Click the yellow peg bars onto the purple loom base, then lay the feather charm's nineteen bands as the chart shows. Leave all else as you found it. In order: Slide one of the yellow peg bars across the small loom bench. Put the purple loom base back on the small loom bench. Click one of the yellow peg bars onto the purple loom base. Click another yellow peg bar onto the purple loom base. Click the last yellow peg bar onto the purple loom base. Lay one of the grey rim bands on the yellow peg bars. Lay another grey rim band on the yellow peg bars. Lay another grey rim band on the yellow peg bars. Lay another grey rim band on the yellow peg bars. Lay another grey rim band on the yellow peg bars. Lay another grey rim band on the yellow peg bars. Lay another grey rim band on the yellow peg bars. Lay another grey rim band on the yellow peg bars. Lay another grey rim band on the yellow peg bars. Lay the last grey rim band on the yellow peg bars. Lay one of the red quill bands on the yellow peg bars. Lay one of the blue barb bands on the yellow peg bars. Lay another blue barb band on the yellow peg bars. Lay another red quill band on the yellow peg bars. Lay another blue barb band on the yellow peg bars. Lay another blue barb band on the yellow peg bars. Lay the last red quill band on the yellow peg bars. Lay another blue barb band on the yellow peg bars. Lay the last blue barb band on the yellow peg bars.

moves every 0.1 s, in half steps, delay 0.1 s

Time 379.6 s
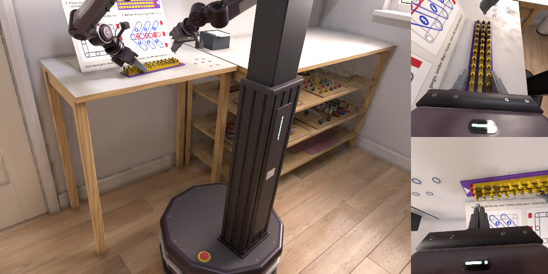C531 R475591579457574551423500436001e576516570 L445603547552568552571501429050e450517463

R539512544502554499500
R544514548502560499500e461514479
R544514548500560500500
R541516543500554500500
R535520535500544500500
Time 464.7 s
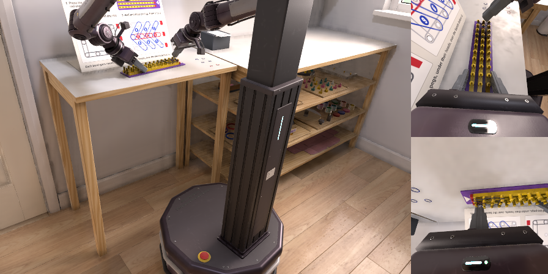C531 R475595575453574548429501429000e575521513 L445603547552568552571500429050e450517464

R497488495
R497488495
hold
hold
hold
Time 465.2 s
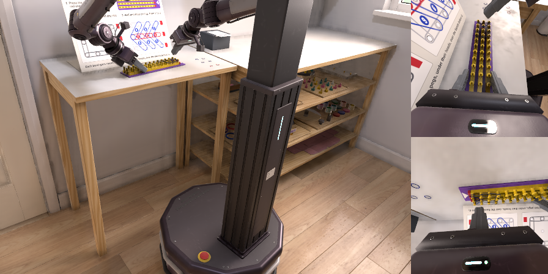C531 R475593574453574548429501429000e575521513 L445603547552568552571500429050e450517464

hold
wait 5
R500500500493502488514
R500502500484506474500e462510514
R496502500478508460500e434518538
R496504498473508449500e409522573
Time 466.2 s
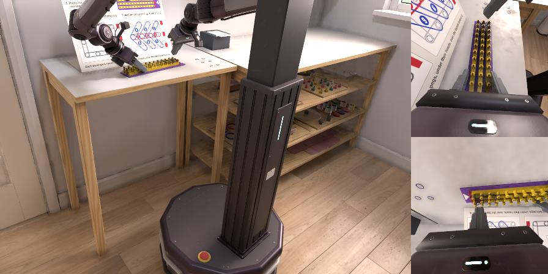C531 R475593574469586541427506432007e567523517 L445603547552568552571501429050e450517464

R494504494470508443500e391514601
R495508496471508442500e380498610
R497508499476506449500e394484598
R500510500480504460500e425480572
R504510502488502477500e462488538
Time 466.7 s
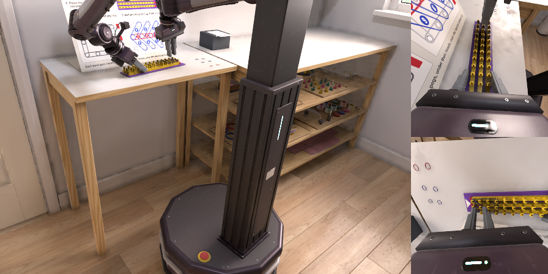C531 R473596573515597519431524432014e541522541 L445603547552568552571500429050e450517463

R503508501e489496509
R502506499
hold
hold
hold
R501500502500500500496
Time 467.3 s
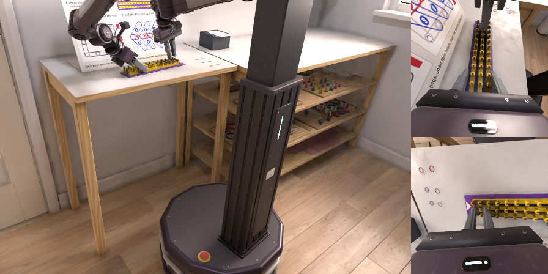C531 R473597573518597517431525432014e540521542 L445603547552568552571500429050e450517464

hold
hold
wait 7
R503500501
hold
hold
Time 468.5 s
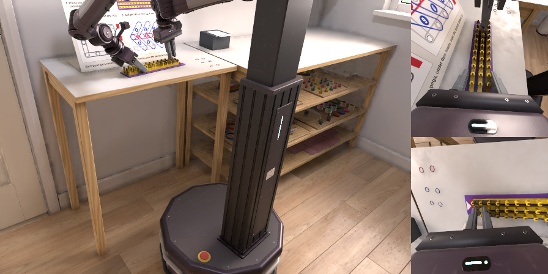C531 R474597573518597517431525432010e540521542 L445603547552568552571500429050e450517464

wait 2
Re512504512
Re520506518
Re519504516
hold
R500502500e509502504
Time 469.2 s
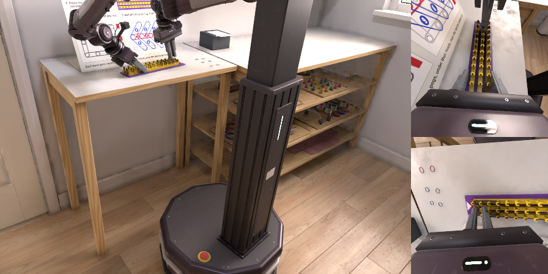C531 R474597574518597518431525432010e544522546 L445603547552568552571500429050e450517464

R499506498e506502501
R500508500
hold
R499502498
R497502495496500505500
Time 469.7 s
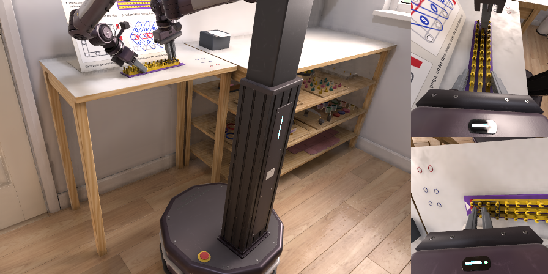C531 R474598573518597518431525432010e544522546 L445603547552568552571500429050e450517463

R497502495485500514500
R499504498478500521500
R499504498477500524500
R500504500482500520500
R500506500
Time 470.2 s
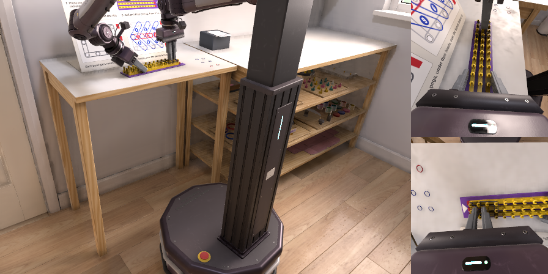C531 R473599573503600502429503430009e549524534 L445603547552568552571500429050e450517464

R500508500
R501508502
R501508502
R501510502e503500505
R501510502e503500505
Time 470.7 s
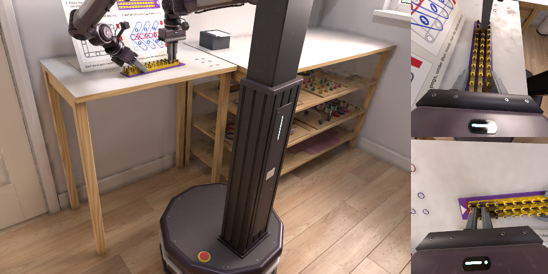C531 R473601573500600500429500430009e549524533 L445603547552568552571500429050e450517464

Re501500502
hold
hold
hold
hold
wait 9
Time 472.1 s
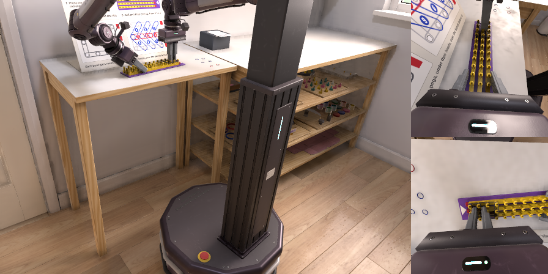C531 R473601573500600500429500430010e549524534 L445603547552568552571500429050e450517464

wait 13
R502502499
R500498500
R500496500
R500494500
R500492500
R500492500
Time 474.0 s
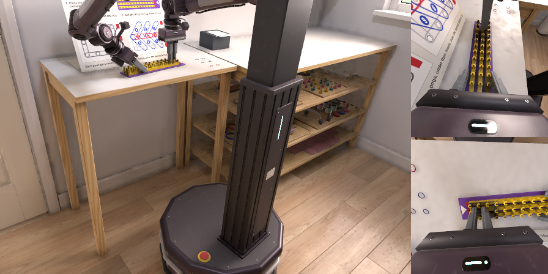C531 R473600573500600500429500430010e550524534 L445603547552568552571500429050e450517464

R500490500
R500486500
R500482500
R503482501
R501488502e511502510
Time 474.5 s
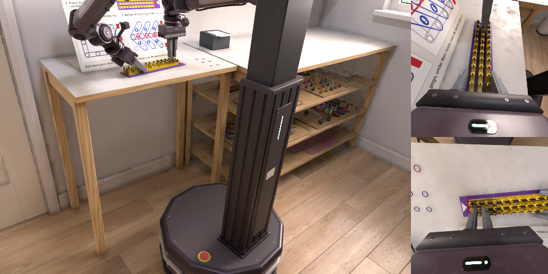C531 R473596573500600500429500430010e551524535 L445603547552568552571500429050e450517464

Re515504512
Re514502510
Re511502510
Re511502510
Re509500511
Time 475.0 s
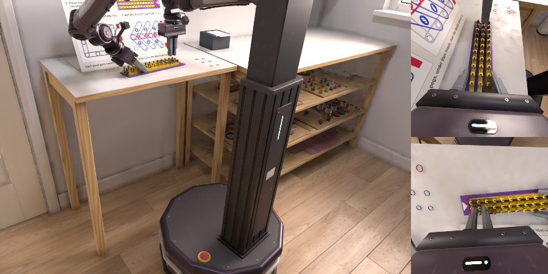C531 R473595573500600501429501430010e555525538 L445603547552568552571500429050e450517463

Re506500513
hold
R503500501498500501504e505500511
R514500500498494508500e524502501
R531500504502486518500
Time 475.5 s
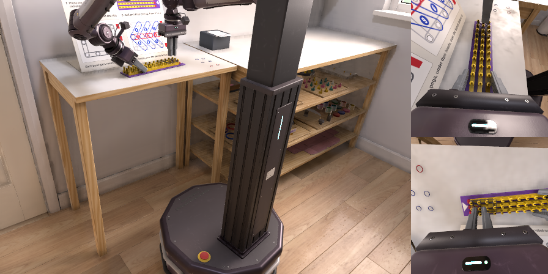C531 R474595573498600500430499428010e558525541 L445603547552568552571500429050e450517463

R555502506503476531500
R575500510505466542500
R585500511505462546500e600482441
R585500508505462546500
R585500508505462546500
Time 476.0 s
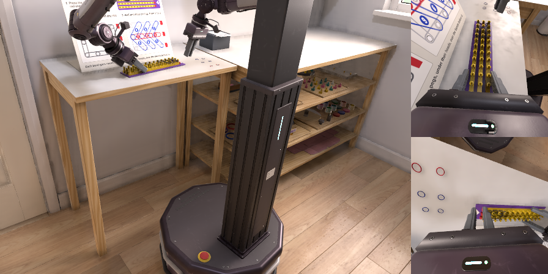C531 R494595575462592498459481411014e583522527 L445603547552568552571501429050e450517464

R584498507505462546500
R578500504503466543500
R568506503502472537495
R544518503501482525500
R520528502500490512500
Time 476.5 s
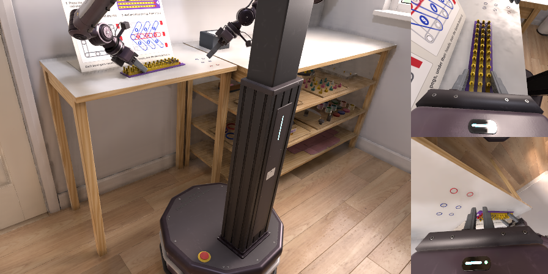C531 R514597576434574486494476403014e598517530 L445603547552568552571500429050e449517464

R504526500500496504500
R500520500
hold
hold
hold
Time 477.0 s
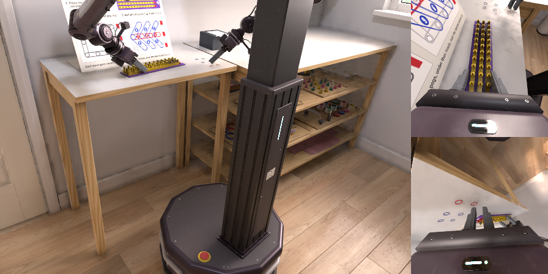C531 R514601577432572485496476403008e597517532 L445603547552568552571500429050e450517464

hold
hold
hold
hold
hold
R496500498
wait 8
R499506498
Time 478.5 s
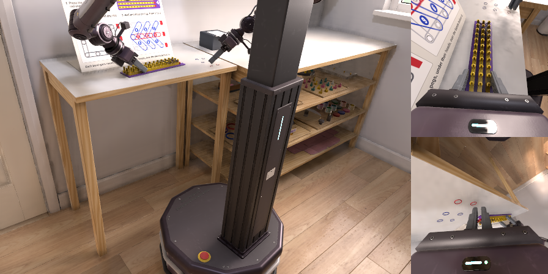C531 R514601576432572485496476403008e597517532 L445603547552568552571500429050e450517464

R497512499
R497512499
R500508500502500499500
R501506502509500499500
R499504503516500499500
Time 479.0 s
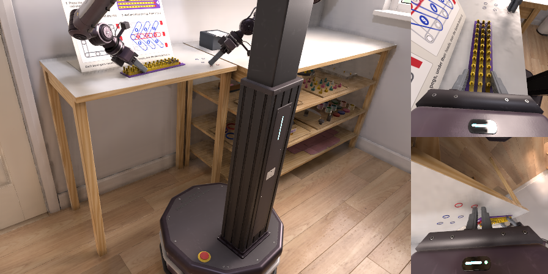C531 R514603577433573486496478403008e597517531 L445603547552568552571500429050e450517464

R498502501522500498500
R500504500525500499500
R499504498523500500500
R499502498516502499500
R499502498509500499500
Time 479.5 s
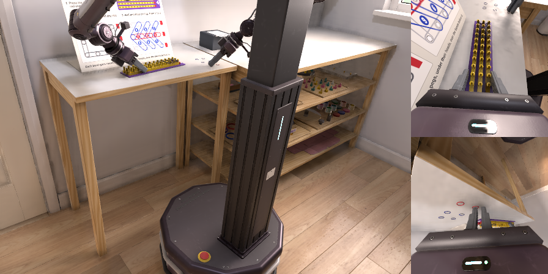C531 R514604577433574501496498400008e599515523 L445603547552568552571500429050e450517464

hold
R500502500500500500500
R500502500500500500497
hold
hold
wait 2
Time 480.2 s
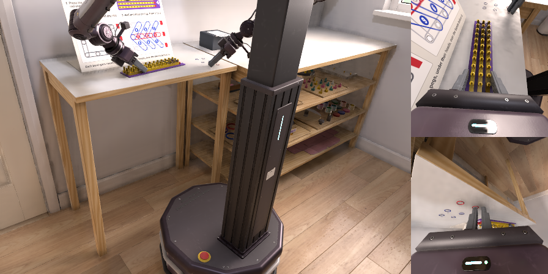C531 R514604576433574502497500400005e599515523 L445603547552568552571500429050e450517464

R499502503
hold
hold
R499486503
R495466503
R475448501500492500500e502500503
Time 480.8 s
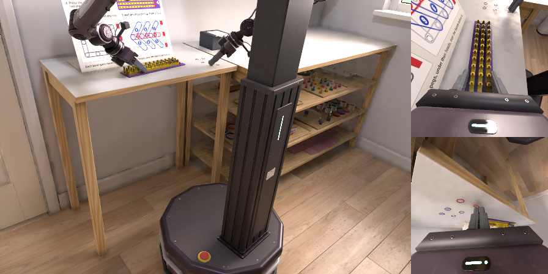C531 R513601577433574503496500400001e600514522 L445603547552568552571500429050e450517464

R450438503500480500500e489512528
R420452504500466500500
R402474504500454500500
R395490506500448500500
R395496506499446498500
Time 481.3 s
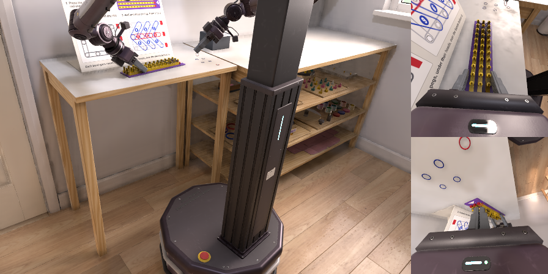C531 R492591578436574480530501405001e589521542 L445603547552568552571500429050e450517464

R395498506499446498500
R398498506500446500500
R408498507500454500500
R425500509500466500500
R454502505500482500500
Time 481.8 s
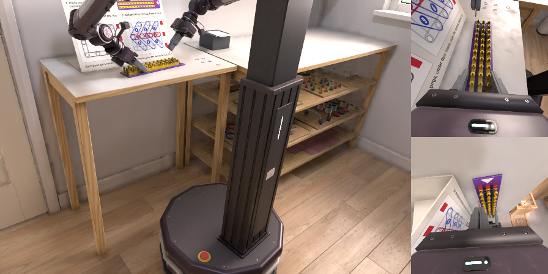C531 R466591580451574454569500427001e556517570 L445603547552568552571500429050e450517463

R478504502
R493504500
R497500499
hold
hold
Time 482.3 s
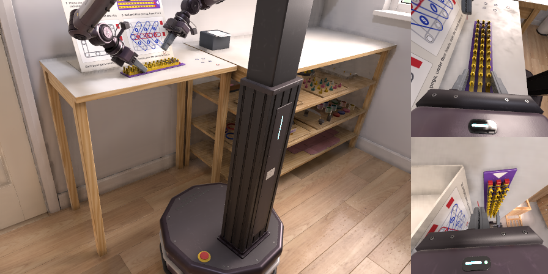C531 R463591580452574453570500429001e552516571 L445603547552568552571500429050e450517463

hold
hold
hold
hold
hold
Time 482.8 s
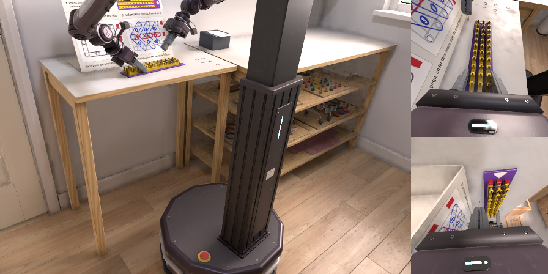C531 R463591580452574453570500429001e552516571 L445603547552568552571500429050e450517463

hold
hold
hold
hold
hold
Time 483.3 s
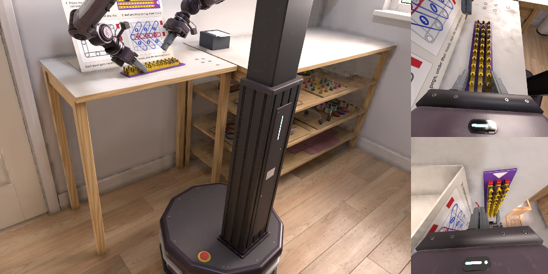C531 R463591580452574453570500429001e552516571 L445603547552568552571500429050e450517463

hold
hold
hold
hold
hold
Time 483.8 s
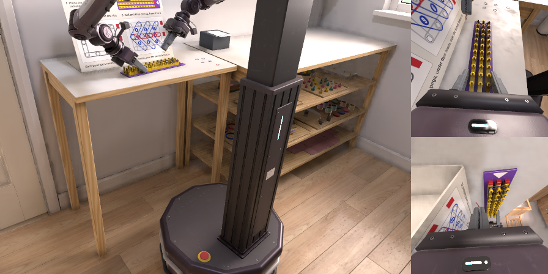C531 R463591580452574453570500429001e552516571 L445603547552568552571500429050e450517463

hold
hold
R506502491500498500500
R516504483
R519504481
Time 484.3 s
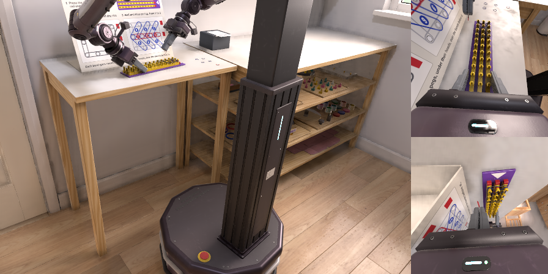C531 R465592579453574453571500429001e554517570 L445603547552568552571500429050e450517463

R519504481
R518504480
R517504482500498500500
R512506488
R506506491
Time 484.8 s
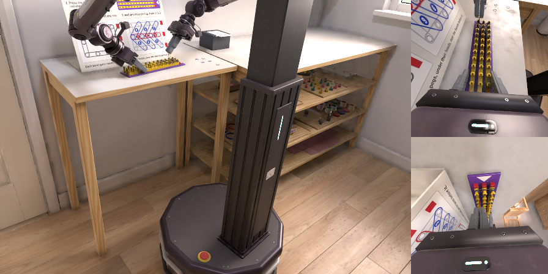C531 R469593574453574453571500430001e559519567 L445603547552568552571500429050e450517463

R504506495e497504492
hold
R499502498
R499502498
R500504500
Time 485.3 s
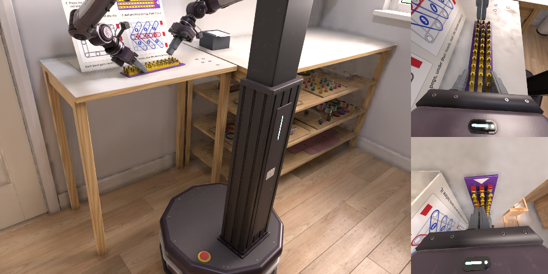C531 R470594573453574452571500430001e559519566 L445603547552568552571500429050e450517463

R500504500
R501504497
R502504496
R506502494
R507500493
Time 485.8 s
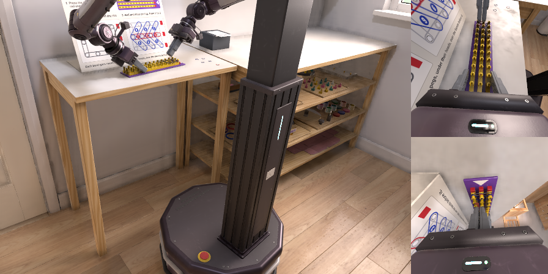C531 R470595573453574452571500430001e560520565 L445603547552568552571500429050e450517463

R508502490
R509504492
R506508494
R504508495
R500506493
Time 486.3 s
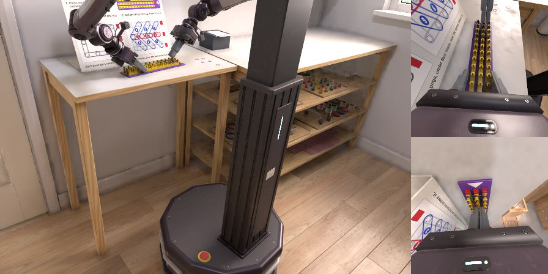C531 R472596571453574452571500430001e561520564 L445603547552568552571500429050e450517463

R499504494
R501502497
R504502502
R506500506
R505500504
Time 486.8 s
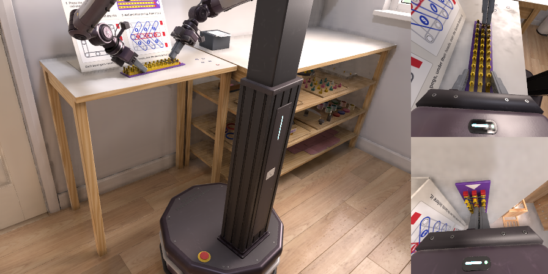C531 R473597571453574452571500430001e562520564 L445603547552568552571500429050e450517463

R501500494
R496500486
R494498487
R497498495
hold
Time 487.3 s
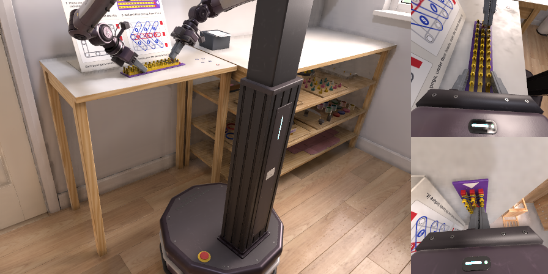C531 R473597569453574452571500430001e562521563 L445603547552568552571500429050e450517463

hold
R496504498
R490506495
R482498497
R480492503
R482494504
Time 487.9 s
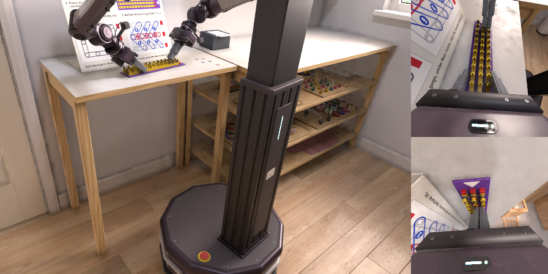C531 R470597569453574452571500430001e560520564 L445603547552568552571500429050e450517463

R482496504
R480496498
R482498490
R480500487
R482502485
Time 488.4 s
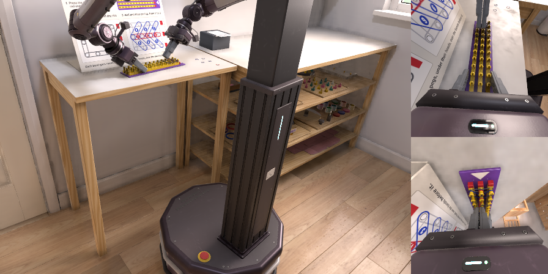C531 R465597569453575452571500430001e556520564 L445603547552568552571500429050e450517463

hold
R498502497
R502502499
R503502498
R503504498
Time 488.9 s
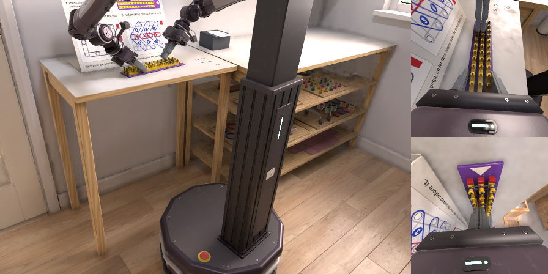C531 R464597568453575453571500430001e556520564 L445603547552568552571500429050e450517463

R502504496
R503504493
R505502492
R506496491
R505492490
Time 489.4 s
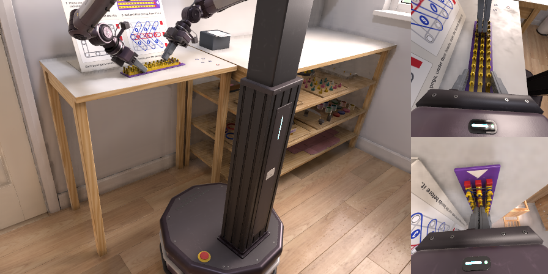C531 R466598567453575453571500430001e557520563 L445603547552568552571500429050e450517463

R509496488
R509498488
R510500486
R508502486
R505508490
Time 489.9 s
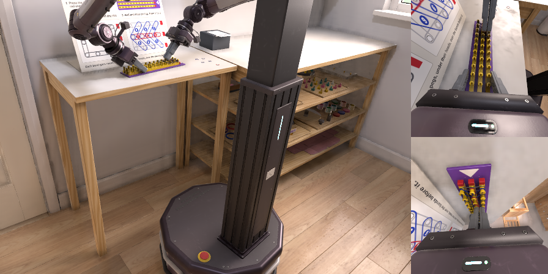C531 R468597565453575453571500430001e561521561 L445603547552568552571500429050e450517463

R500510493
R493508500
R485504507
R481502512
R480502513
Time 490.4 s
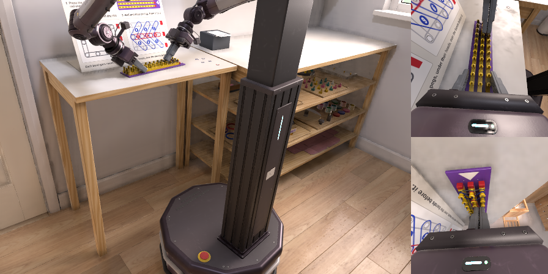C531 R467598566453575453571500430001e558520563 L445603547552568552571500429050e450517464

R487502506
hold
R493500500
hold
R493500500501502502507
hold
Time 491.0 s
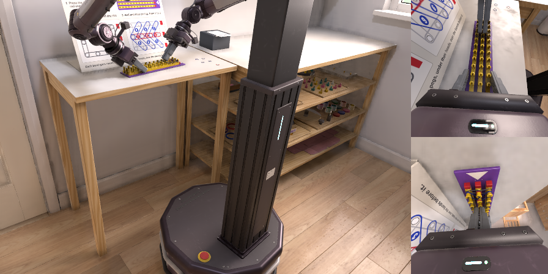C531 R466599567454575452571500430002e556520564 L445603547552568552571500429050e450517464

hold
hold
hold
R498502497500500500500
R498500497
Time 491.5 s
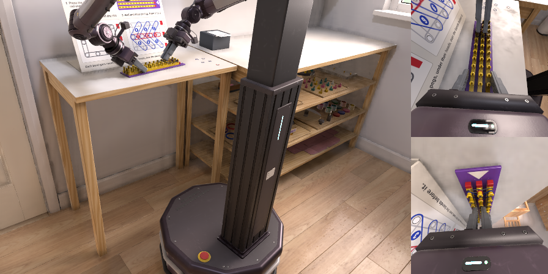C531 R465598567453575453571500430007e556520564 L445603547552568552571500429050e450517463

R498496497
R498492497500500500506
R499482498
R501474502502506499500
R500482504506524491500e532514464
